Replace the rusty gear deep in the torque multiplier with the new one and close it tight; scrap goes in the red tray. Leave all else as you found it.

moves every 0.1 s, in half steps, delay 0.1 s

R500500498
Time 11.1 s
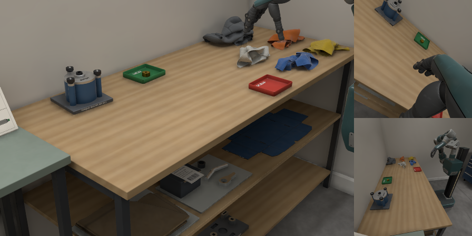C527 R559602589500600500423501564096t515488623i521606624m504606625r487607622l472604602e639574629

B502501503
B507505510
B513511520
B520517531
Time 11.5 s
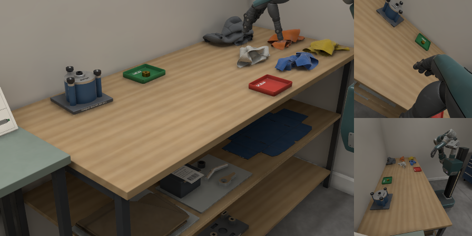C527 R558602588500600499422500562096t515488623i521606624m504606625r487607622l472604602e636574628

B526523540
B532528549
B536532556
B540536564
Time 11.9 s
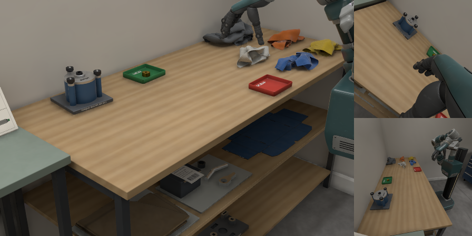C527 R539602574500600499414501551096t515488623i521606624m504606625r487607622l472604602e615574625

B543539569
B546542574
B548545577
B549546580
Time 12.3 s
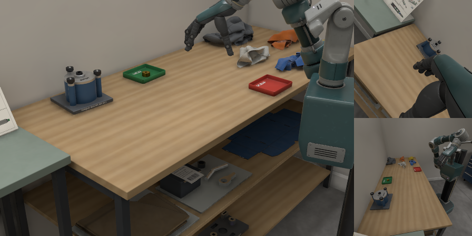C527 R514602546501600500405501532096t515488623i521606624m504606625r487607622l472604602e579574613

B550547581
B550546581
B549545579
B547543576
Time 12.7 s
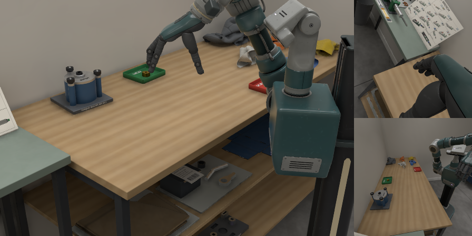C527 R493602509501600500400501508096t515488623i521606624m504606625r487607622l472604602e540574589

B544541571
B541538566
B537534560
B533529552
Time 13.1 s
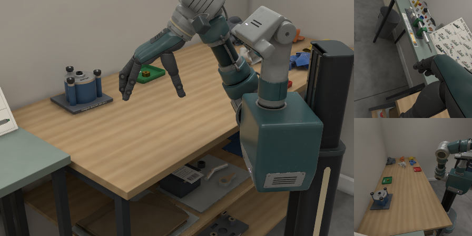C527 R483602473501600500401501487096t515488623i521606624m504606625r487607622l472604602e512574561

B528524544
B523519535
B516513525
B510508515
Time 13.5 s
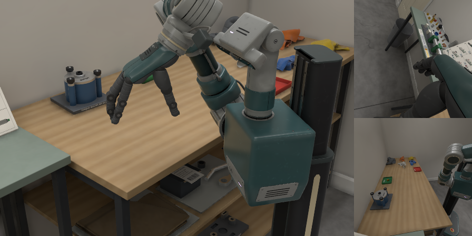C527 R481602450501600500403501475096t515488623i521606624m504606625r487607622l472604602e497574539

R503498505
hold
hold
hold
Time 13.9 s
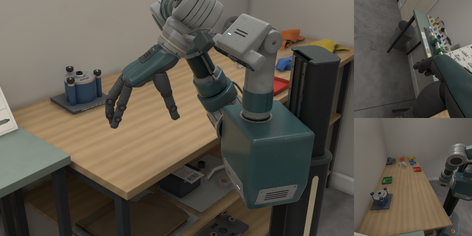C527 R481602448500600500404500473096t515488623i521606624m504606625r487607622l472604602e494574535

hold
hold
hold
hold
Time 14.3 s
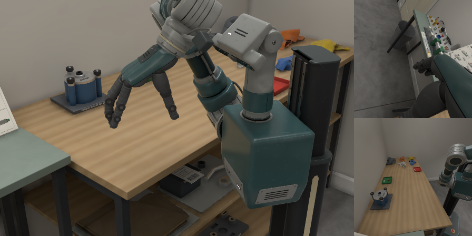C527 R481602448501600500404501473096t515488623i521606624m504606625r487607622l472604602e494574535

hold
R502494500
R502486500e500488500
R502478498e498476500
R504472499e498468500
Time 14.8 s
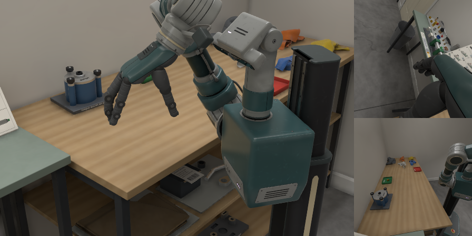C527 R481600448501600500404501473096t515488623i521606624m504606625r487607622l472604602e494573535

R502464498e498464500
R502454500e500460500
R502448500e502458498
R504452501e502458498
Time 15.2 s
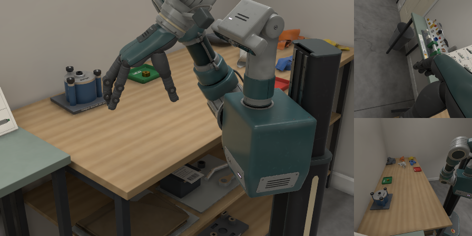C527 R481591448501600500404501473096t515488623i521606624m504606625r487607622l472604602e494565535

R504458499e500460498
R502460498e498460500
R502460498e498460500
R502458500e498460500
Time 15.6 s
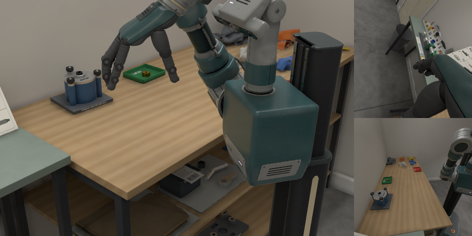C527 R481581448501600500404501473096t515488623i521606624m504606625r487607622l472604602e495556535

R502460500e498460500
R502458500e500458500
R504460499e500458500
R504458499e500458500
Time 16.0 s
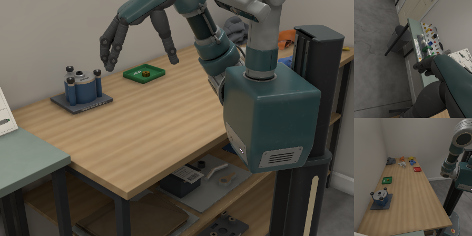C527 R481572448501600500404501473096t515488623i521606624m504606625r487607622l472604602e495547535

R502460500e498458500
R502458500e498458500
R502454500e500458500
R504456499e500458500
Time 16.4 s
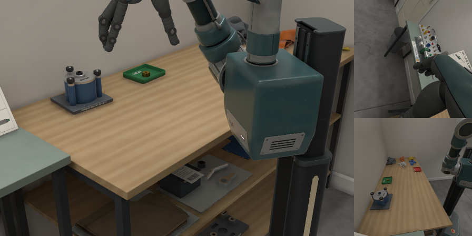C527 R481563448501600500404501473096t515488623i521606624m504606625r487607622l472604602e495538535

R504458499e500458500
R502460498e498460500
R502460500e498460500
R502458500e498460500
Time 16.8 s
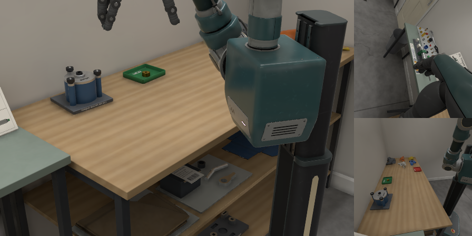C527 R481554448501600500404501473096t515488623i521606624m504606625r487607622l472604602e495529535

R504458501e500458500
R504460499e500458500
R504460499e498458500
R502456500e498458500
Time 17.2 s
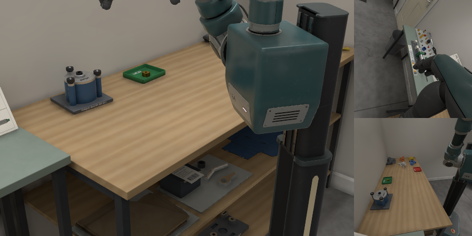C527 R481545448501600500404501473096t515488623i521606624m504606625r487607622l472604602e495520535

R502456500e500458500
R502458500e500458500
R504460499e498458500
R504464499e496458501
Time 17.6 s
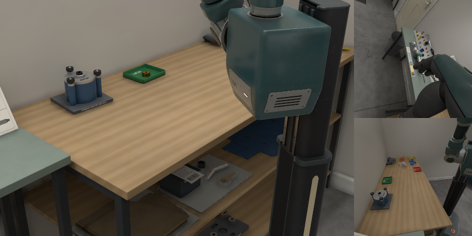C527 R481536448501600500404501473096t515488623i521606624m504606625r487607622l472604602e495510535

R502470500e496462501
R502480500e498474502
R502488500e500488500
hold
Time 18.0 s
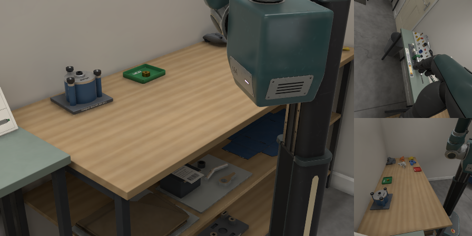C527 R481531448501600500404501473096t515488623i521606624m504606625r487607622l472604602e494503535

hold
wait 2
Rm500499500
Ri498500500m500488501r500494501l500499500
Ri496500500m500457488r500467498l502482507
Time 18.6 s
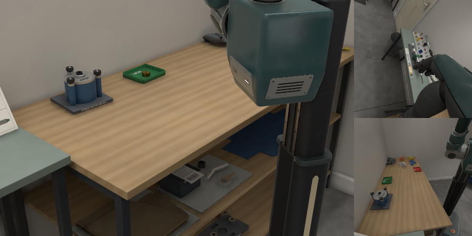C527 R481530448501600500404501473096t515488623i521606624m504606625r487607622l472604602e494502535

R504500499i495500500m502442464r502438474l505451500
Rm502456455r502445453l507438474
Ri498500500m502480466r503470452l505457455
Rm501495485l503484459
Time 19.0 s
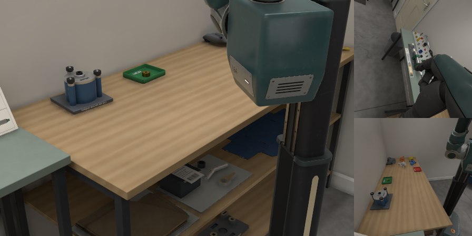C527 R481530448501600500404501473072t515488623i516604624m506546586r490542587l478544591e494502535

Rm500498493l500499480
Rm500500495
R499506510500502500500t500505501i500495501r500500496l500501498
R490520531500506500500t500510501i500490501
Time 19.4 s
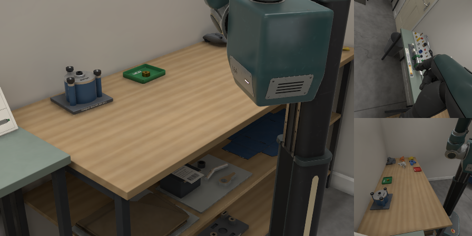C527 R481530448501600500404501473071t515488623i516605624m506543575r490540570l478538561e494502535

R478534555500510500500t500512501i500489501
R471544577500514500500t500513500i500488500
R468550586500518500500t500512500i500487500e477508578
R467554588500518500500t500513500i500487500e481510578
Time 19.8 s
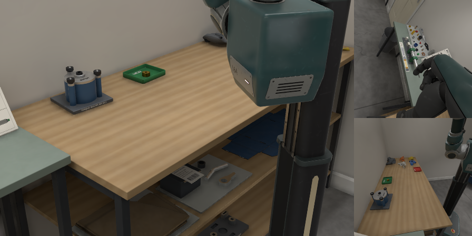C527 R475539461501600500402501482049t515503624i516590625m506544574r490540566l478539560e490503546

R468554584500516500500t500507500i500494500l501500499e481516578
R468554584502518500500t501527497i501476497m500500498r500501498l501500498
R468554584502518500500t500502500i500497500m501500500r500501500l501500500
R466554584502518500500t500502500i500496500m500500501
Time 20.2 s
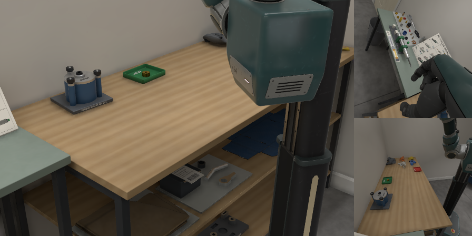C527 R467551480501600500400501495019t516522624i516570624m506544573r490540565l479539559e485507563

R466554584502518500500t499492501i499509501m500500501r500500501
R468554584502516500500e494532572
R468554584500516500500t500498500e498536574
R468554584500518500500e498542572
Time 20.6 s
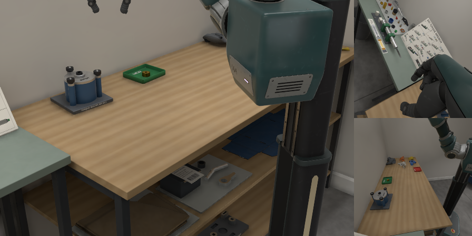C527 R459563499501600500400501508029t515517624i515577625m506544574r490540566l479539560e483514579

R468554584502518500500e498546570
R466554584502518500500e500550569
R466554584502518500500e502556571
R468554584502516500500e506560570
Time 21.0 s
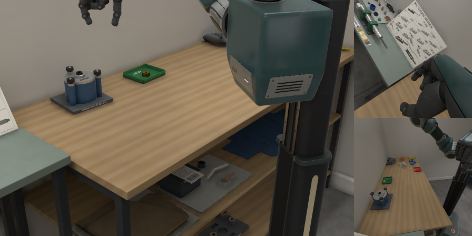C527 R452575518501600499402501521030t515516624i515578625m506544574r490540566l479539560e482523594

R468554584500516502500e513564568
R468554584500518502500e515566565
R468554584502518500500e518568561
R468554584502518500500e522570556
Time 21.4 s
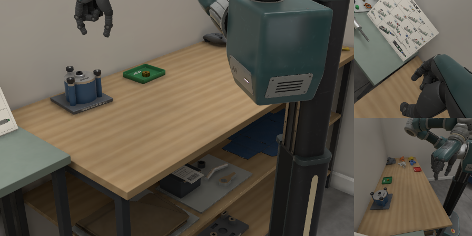C527 R444587537500600499406501533030t515516624i515578625m506544574r490540566l479539560e485537609

R468556584502518500500e527574554
R468554586502518500500e531574551
R466554586502518500500e532572545
R466554584500516502500e535574539
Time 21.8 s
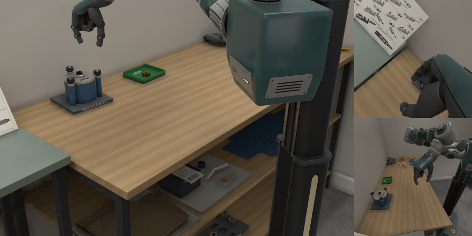C527 R436599556501600500411501545030t515516624i515578625m506544574r490540566l479539560e490552620

R468554584500516502500e537574536
R468554584502518500500e532570529
R468554584502518500500
R468556584502518502500
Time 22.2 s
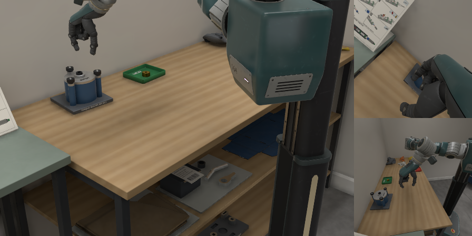C527 R429609572501600499416501555030t515516624i515578625m506544574r490540566l479539560e497567627

R468554584502518502500
R468552584500516502500
R466552584500516502500
R468554584502518500500
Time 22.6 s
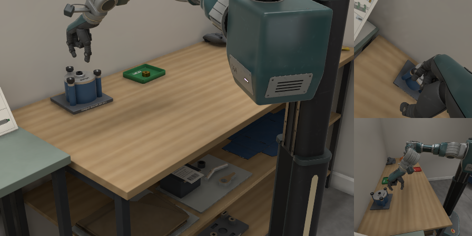C527 R420623593500600499425501566030t515516624i515578625m506544574r490540566l479539560e503575630

R468554584502518500500
R466552584500518502500
R468552584500518502500
R468552584502518502500
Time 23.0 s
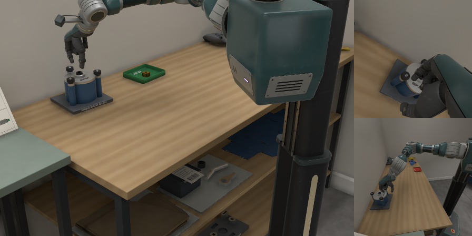C527 R412635612501600499435501576030t515516624i515578625m506544574r490540566l479539560e504576631

R469548576502516502500
R475538561500512502500
R484524540500508502500
R494508517
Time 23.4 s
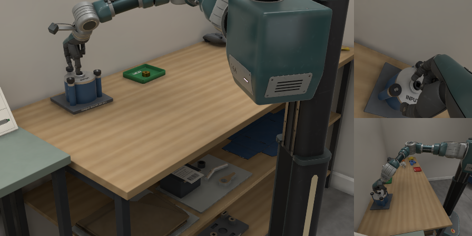C527 R406645628500600499443501582030t515516624i515578625m506544574r490540566l479539560e500575629

hold
hold
hold
hold
hold
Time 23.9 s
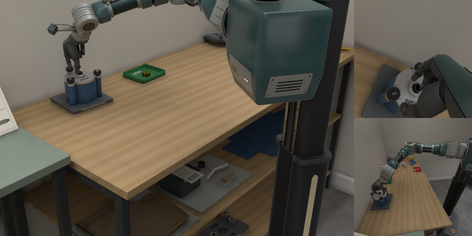C527 R405646629500600500444500583030t515516624i515578625m506544574r490540566l479539560e499575629

R505496497
hold
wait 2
R504500499
R505504497
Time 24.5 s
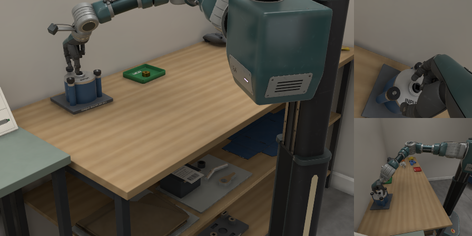C527 R406645629500600500444500583030t515516624i515578625m506544574r490540566l479539560e499575629

R505506495
R503506492
R505506493
R505506495
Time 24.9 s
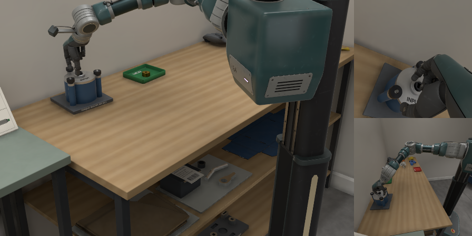C527 R406647628500600500444500583030t515516624i515578625m506544574r490540566l479539560e499575629

R505506495
R505506495
R505506493
R505506493
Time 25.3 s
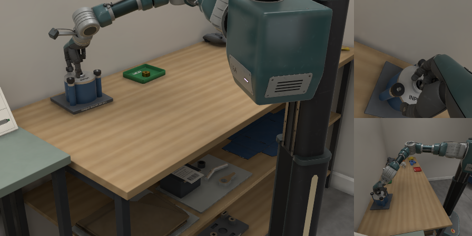C527 R406649627500600500444500583030t515516624i515578625m506544574r490540566l479539560e499575629

R503506492
R503506494
R503508494
R505508497
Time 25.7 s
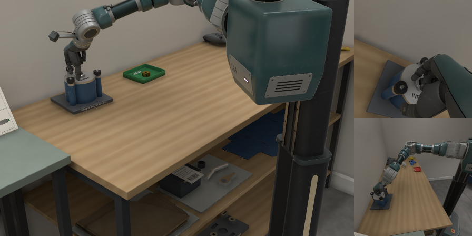C527 R407651626500600500444500583030t515516624i515578625m506544574r490540566l479539560e498575628

R504508499
R502510498
R502510498
R502508498
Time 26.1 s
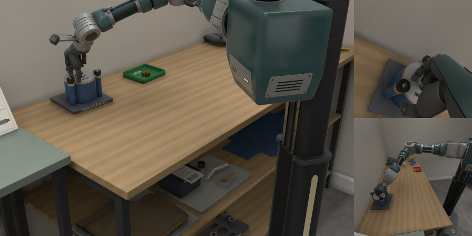C527 R407653626500600499444500583030t515516624i515578625m506544574r490540566l479539560e497576628

R502508498
R502506498e496506501
R504504499e496508499
R504498499e498500500
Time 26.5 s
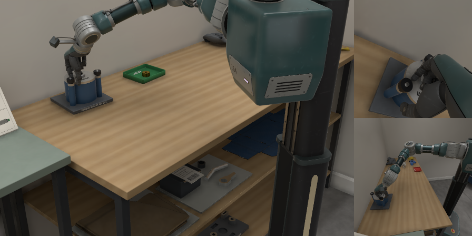C527 R407655626500600500444500583030t515516624i515578625m506544574r490540566l479539560e497576628

Re496496497
hold
hold
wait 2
R491494495t500504500i500497500
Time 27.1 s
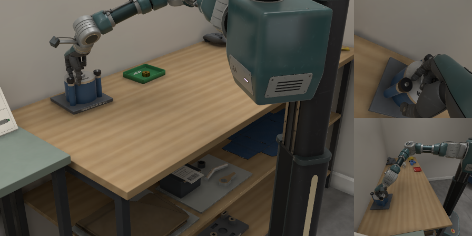C527 R407655626500600500444500583030t515516624i515578625m506544574r490540566l479539560e497576628

R479490489t500506500i500495500
R484492488
R501496494t500504500i500496500
R526498502t500505499i500495499
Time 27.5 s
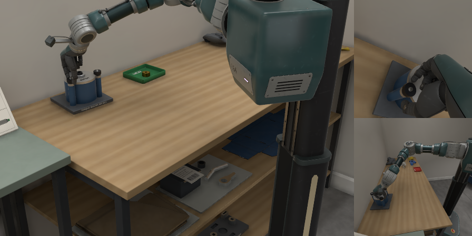C527 R404654624500600499444500583023t515521624i515574625m506543574r490540566l479539560e493575626

R540498500t502525493i503475493m500500498r500500497l500500498
R511498479t500503500i500497500m500501500r500500499l500499500
R474496456t502517495i503481495m500500498r500500498l500500498
R467496445500498500500t499487503i500509502m500500501r500500501l500500501
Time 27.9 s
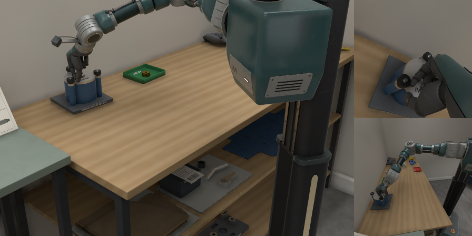C527 R409654625500600500445500583001t516536621i516562623m506544573r490540565l479539559e497576628

R473498450i501503501
R464498485i502495500
R463498533i502486500
R495498562
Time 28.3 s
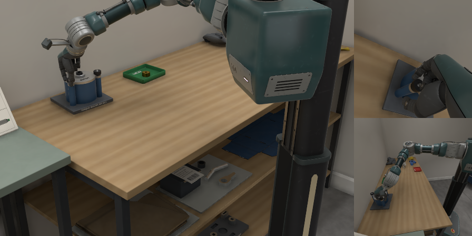C527 R403654619500600500444500583021t515527624i514581626m506543574r490540566l479539559e490575624

R534498561
R534498549
R519498535t495506499
R523500493t496511499
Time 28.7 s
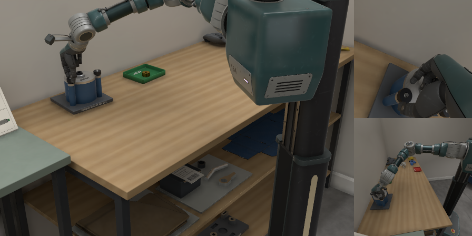C527 R403654630500600499443501582027t517515625i516570626m506543574r490540566l478539560e495576627

R536500446t499508499
R510496431t500501500
R474494438t501499500
R473498450i500499499
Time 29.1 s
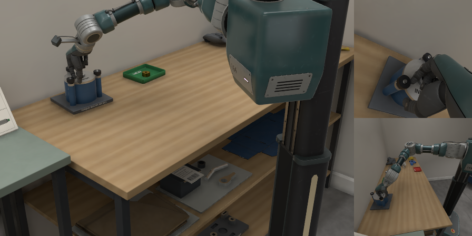C527 R408654624500600500444500583017t514525624i515571626m506543574r490540566l478539560e497576628

R484498457t501499500i502491498
R478498499i502485498
R469496546i501485498
R497498564i500496500
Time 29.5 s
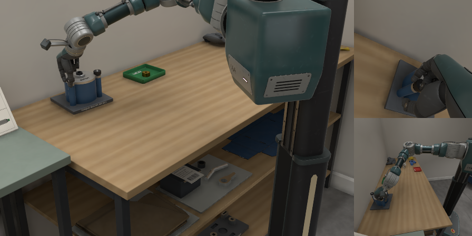C527 R401654618500600500444500583019t515524624i515572625m506543574r490540566l478539560e490576625

R532500559i500501500
R532498547i499503501
R519500537t494506500
R525500493t496511499
